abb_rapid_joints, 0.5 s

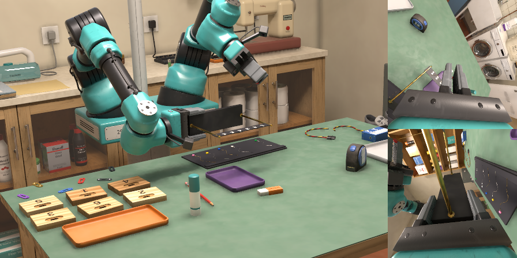R joints 9 59 68 66 88 143, 699 -140 931, -7 100 -1, 0 -1 -100, 60. L joints -24 52 66 101 -47 121, 809 -9 1061, 79 26 -56, 57 -65 50, 7. Camera 2222 -937 1401, -86 44 -27, 47 88 -5
T_ROB_R: MoveAbsJ [8.9,58.7,67.8,65.9,87.9,143.2], vmax, fine, tool0;
T_ROB_R: g_MoveTo 59.9;
T_ROB_L: MoveAbsJ [-24.4,52.2,65.6,100.6,-47.3,121.0], vmax, fine, tool0;
T_ROB_L: g_MoveTo 7.3;

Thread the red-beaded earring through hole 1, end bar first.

T_ROB_R: MoveAbsJ [8.9,58.8,67.7,66.2,88.2,143.0], vmax, fine, tool0;
T_ROB_R: g_MoveTo 49.9;
T_ROB_L: g_MoveTo 4.8;
